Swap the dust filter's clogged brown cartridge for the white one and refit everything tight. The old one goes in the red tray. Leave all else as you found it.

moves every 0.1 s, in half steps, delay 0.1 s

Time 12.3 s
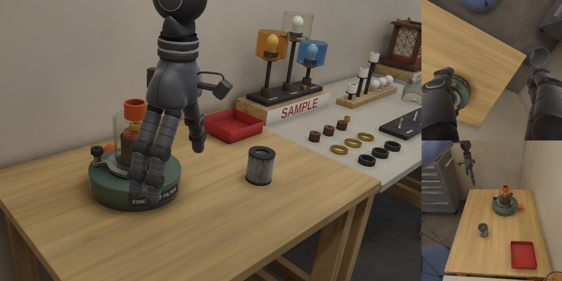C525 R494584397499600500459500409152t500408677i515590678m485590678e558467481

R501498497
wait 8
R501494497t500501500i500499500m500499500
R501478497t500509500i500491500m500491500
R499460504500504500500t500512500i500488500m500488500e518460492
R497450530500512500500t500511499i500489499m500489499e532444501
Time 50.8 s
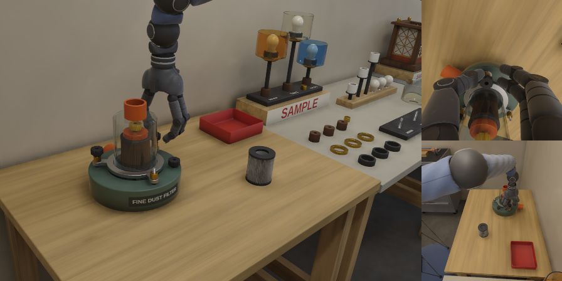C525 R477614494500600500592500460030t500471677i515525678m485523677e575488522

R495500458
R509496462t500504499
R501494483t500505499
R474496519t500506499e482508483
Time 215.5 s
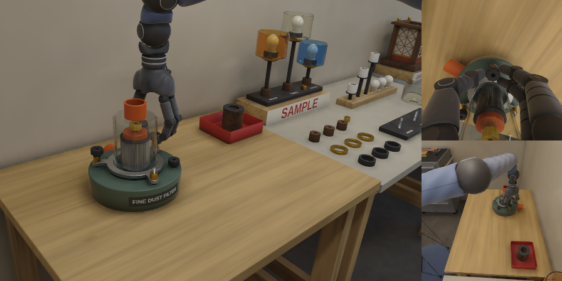C525 R473614492500600500592500461026t500475676i515525678m485523677e573496523

R481498487
R507498468
R536498453
R529498478i500496499
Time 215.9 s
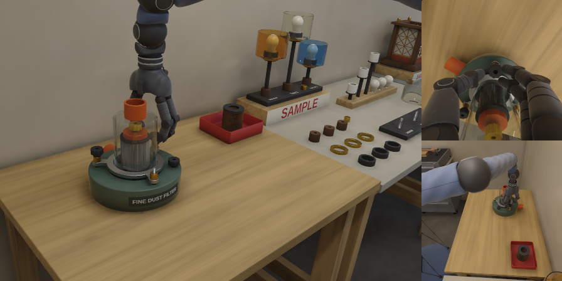C525 R474615488500600500592500461029t500474676i515527679m485525678e573496523

R506496513i500499500
R502498533
R513498542e515496514
R535498537t500504499e527496527
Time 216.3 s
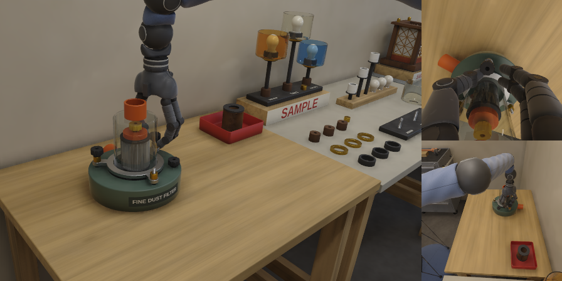C525 R475615490500600500592500461033t500470677i515525678m485525678e575495525

R541496531t500507499
R500498540t500510498
R452498547t500509498
R454498512t500501500
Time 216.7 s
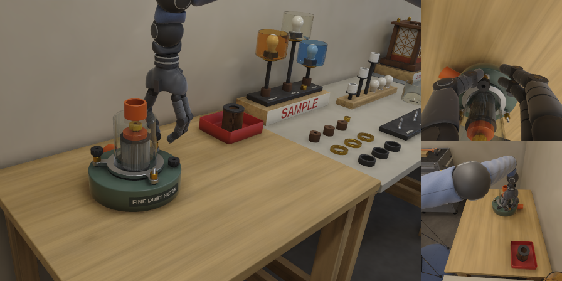C525 R478615500500600499592500461027t500475676i515525678m485525678e577496527

R482500468t500498501
R485498444
R479498440t500498500m500490498
R506496439m500488497e488502487
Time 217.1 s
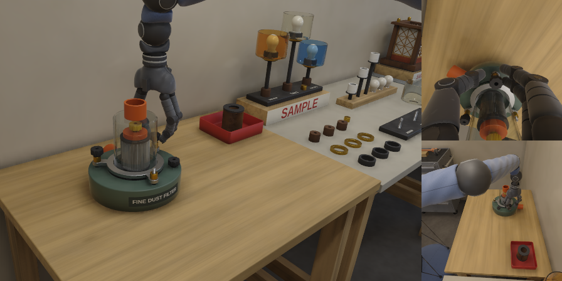C525 R472615494500600500592499461031t500475677i515525678m485532680e572497522

R534496443501502502500e509494508
R528496476i500496499m500499500
R507496515i500499499m500502501
R503498535m500503501
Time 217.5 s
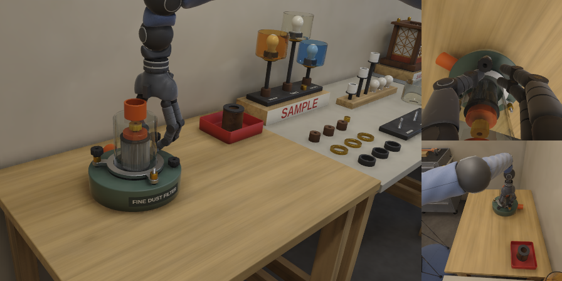C525 R475615487499600500592501461029t500472677i515525678m485523677e573495523

R515500541
R534500535t500504499
R541498529
R502498539t500508498
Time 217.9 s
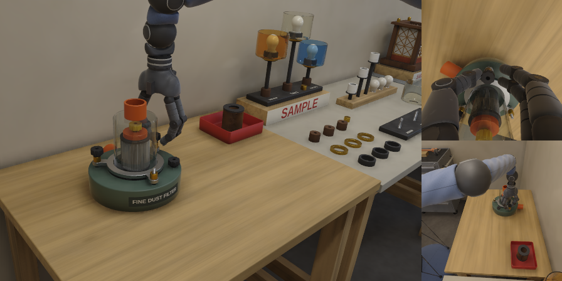C525 R479615495499600500592501460034t500468678i515525678m485525678e579495529

R454496548t500508498
R454498512t500502500
R479500467t500499501
R484498442t500498501m500495499e475502472
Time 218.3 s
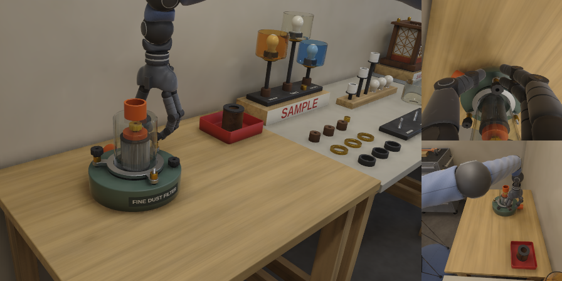C525 R474615501501600500592499461030t500476676i515525678m485532679e575496525

R478498438m500490498
R506496439t500499500m500488497
R537496444m500492498
R529496478i500496500m500499500
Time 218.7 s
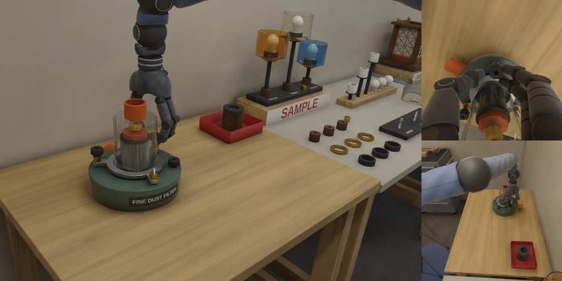C525 R473615488500600500592500461029t500474677i515527678m485524677e573496523

R507496515m500502501
R502498533i500499500
R514500539
R534498535t500504499
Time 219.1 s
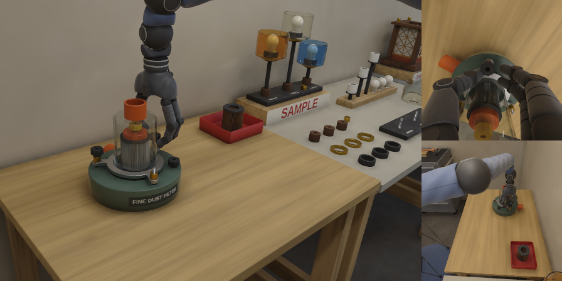C525 R475615490500600500592500461032t500470677i515525678m485524678e575496526

R541498531
R502498541t500509498
R454498548t500508498e468510472
R454500512t500502499
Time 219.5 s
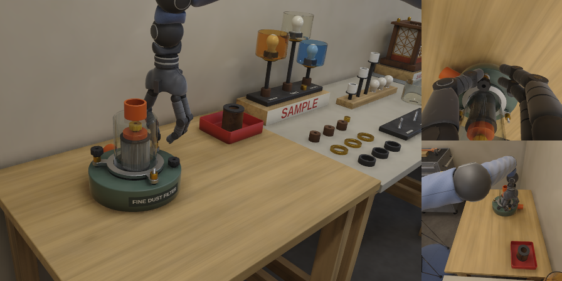C525 R478615500499600500592500460028t500475676i515525678m485524678e577496527

R478500465t500498500
R484496442
R479496440m500490498
R506498439m500488497
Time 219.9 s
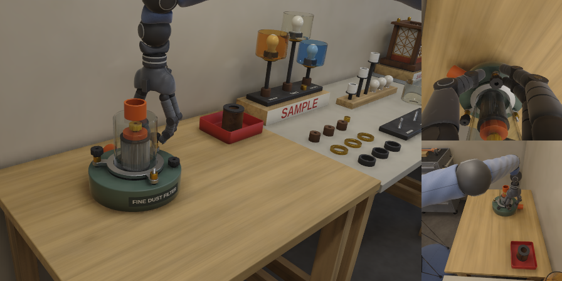C525 R472615494500600500592500461032t500474676i515525678m485532680e572497522

R534496443m500492498
R529496478m500499500
R506496513m500502501
R502498533t500502500
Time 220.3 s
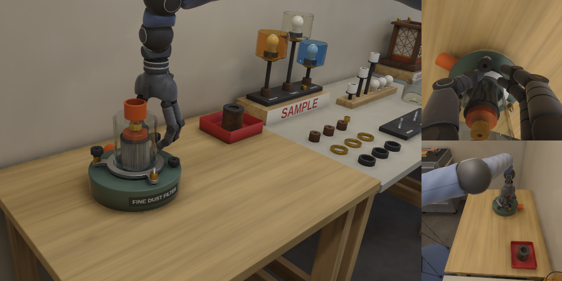C525 R475615487499600500592501461030t500472677i515525678m485523678e573496524

R514498539e516500516
R534498535t500504500m500501500e527494525
R541496529t500506499e528502529
R502498539t500509498e502510506
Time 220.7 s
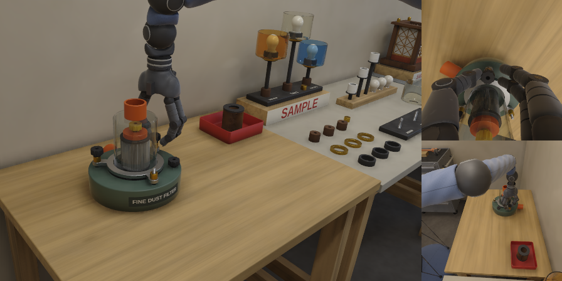C525 R479615495499600500592501460034t500468678i515525678m485525678e579495529

R454498548t500508498
R454498512t500501499
R479500467t500498500
R484498442
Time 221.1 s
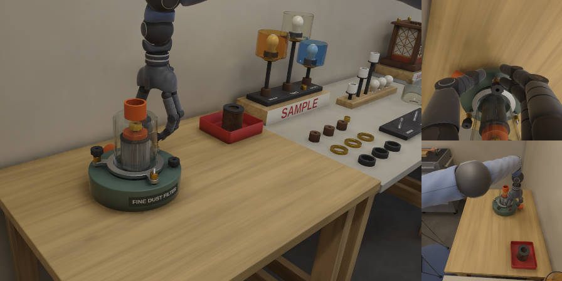C525 R474615501501600500592499461030t500476676i515525678m485532679e575496525

R481498439m500489498
R506496439m500488497
R534496443m500492498
R528496476m500499500
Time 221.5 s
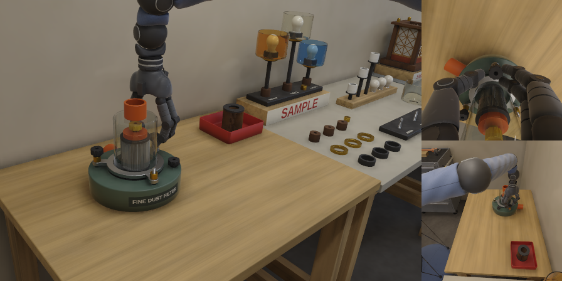C525 R473615488500600500592500461029t500474676i515527678m485524677e573496523

R506496513m500502501
R503498535
R515498541e516500516
R534498535e527494525
